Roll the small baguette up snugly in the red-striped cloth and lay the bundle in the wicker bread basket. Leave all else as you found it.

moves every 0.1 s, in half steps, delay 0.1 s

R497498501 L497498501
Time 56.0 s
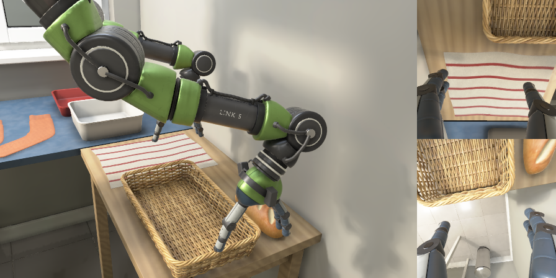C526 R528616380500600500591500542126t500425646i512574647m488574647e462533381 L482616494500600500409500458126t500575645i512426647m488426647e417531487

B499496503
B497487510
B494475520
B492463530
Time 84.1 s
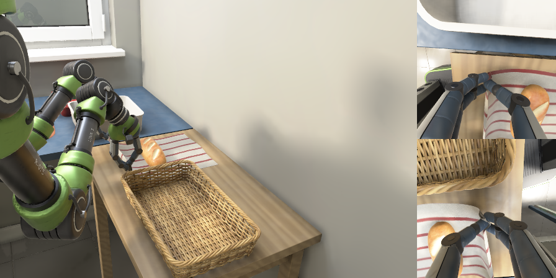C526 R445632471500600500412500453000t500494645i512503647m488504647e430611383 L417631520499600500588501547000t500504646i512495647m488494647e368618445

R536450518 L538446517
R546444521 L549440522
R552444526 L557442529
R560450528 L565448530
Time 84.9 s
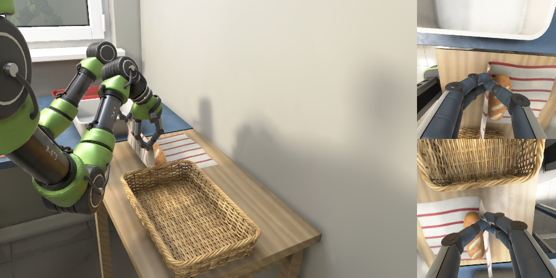C526 R462618480500600500412500453000t500494645i512503647m488504647e436604395 L435618529499600499588501547000t500504646i512495647m488494647e381611460

R569524532 L572528534
R563538531 L564542532
R555552528 L555558528
R549560522 L545566522
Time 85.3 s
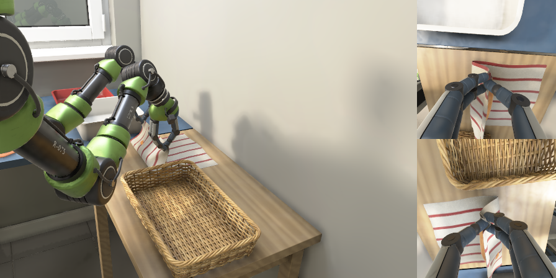C526 R473622486500600500412500453000t500494645i512503647m488504647e441600399 L447622535499600499588501547000t500504646i512495647m488494647e387607465

R538558517 L535566515
R528550512 L526556511
R515532505 L515536505
R506516501
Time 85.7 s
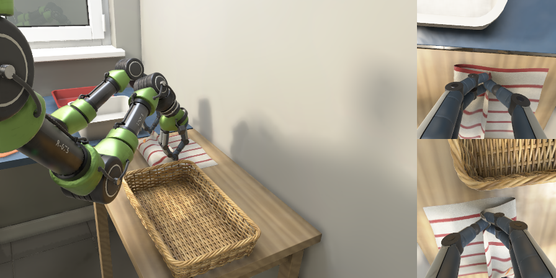C526 R479632489500600500412500453000t500494645i512503647m488504647e444599400 L453633538499600499588501547000t500504646i512495647m488494647e389606465

L501504498
hold
hold
hold
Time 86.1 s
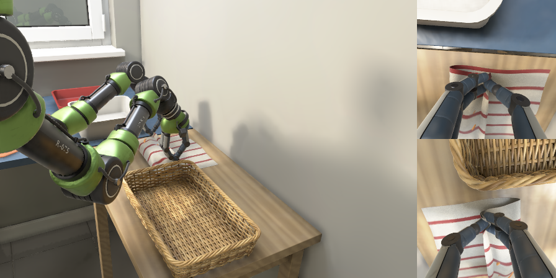C526 R479633489500600500412500453000t500494645i512503647m488504647e444599399 L453634539499600500588501547000t500504646i512495647m488494647e389606465

hold
hold
R499496497
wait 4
R503502499t500524485i500482490m500481489 L503500499t500475484i500520489m500520489
R506504501t500508494i500497496m500496495 L504504500t500492493i500505495m500505495
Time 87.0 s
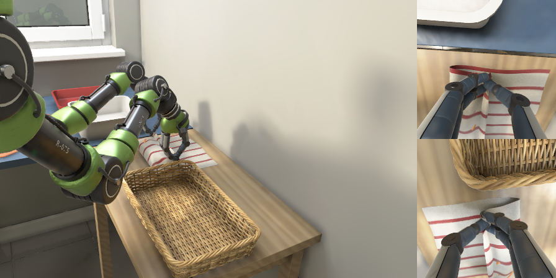C526 R479633489500600500412500453000t500494645i512503647m488504647e444599399 L453634539499600500588501547000t500504646i512495647m488494647e389606465

R510508503t500489499i500513499m500512499 L508506502t500512499i500488499m500489499
R512510504t500481501i500519501m500515500 L512510504t500518500i500486499m500485499
R513510504t500478502i500521501m500520501 L515510505t500522502i500480501m500481501
R517508506t500487501i500513501m500513501 L517508506t500514501i500487501m500488501
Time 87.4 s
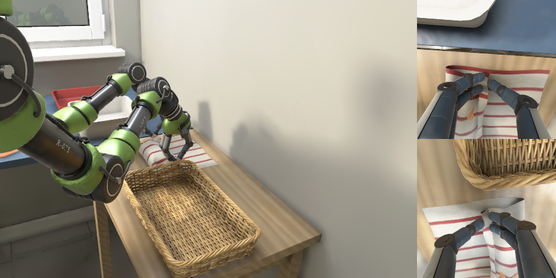C526 R481634490500600500412500453014t500483645i512515646m488514646e445599400 L455636539499600500588501547013t500516645i512486646m488485646e389606465

R521504508t500496500i500505500m500506500 L521504508t500505500i500493500
R524502510 L524502510i500499500m500499500
R526498511i500499500 L528498512t500499500
R528496512 L528494512
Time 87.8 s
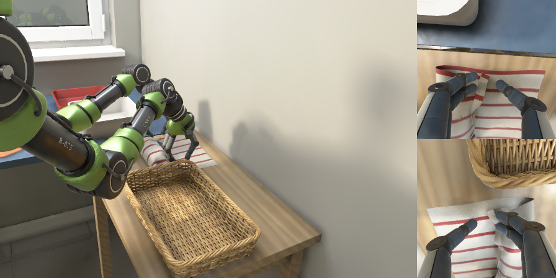C526 R484635492500600500412500453031t500475645i512524646m488523646e446597401 L458637541499600500588501547031t500525645i512477646m488477647e391604467

R530490512 L530488512
R531482513 L529482514
R528472512 L528472512501502498500
R526466511500496500500 L526466511500504500500
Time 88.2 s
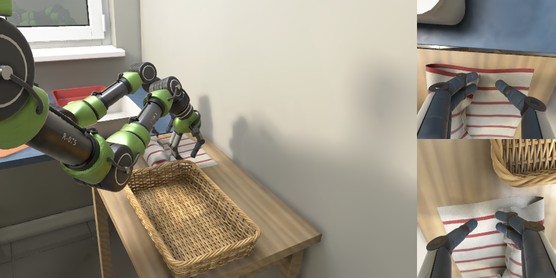C526 R489634495500600500412500453030t500476645i512523646m488523646e449594404 L463635544499600500588501547030t500524645i512477647m488477647e395601470

R540476518500488500500 L541474516500512500500
R561490526500480500500 L561486526500520500500
R579502535500474500500 L580498533500526500500
R582508537500474500500 L584502533500526500500
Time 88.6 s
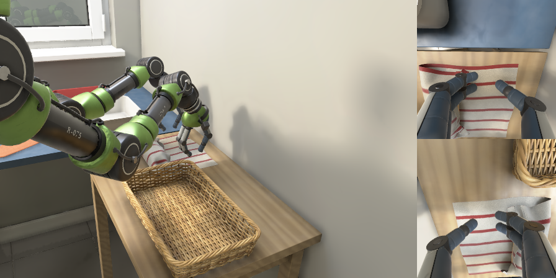C526 R496631498500600500415500447030t500476645i512523646m488523646e452589407 L470632547499600500591501541030t500524645i512477647m488477646e399595474

R570506530503478499500 L571502529501522498500
R553504524503482499500 L553500520501516498500
R530500511 L529498510501510498500
R513498504
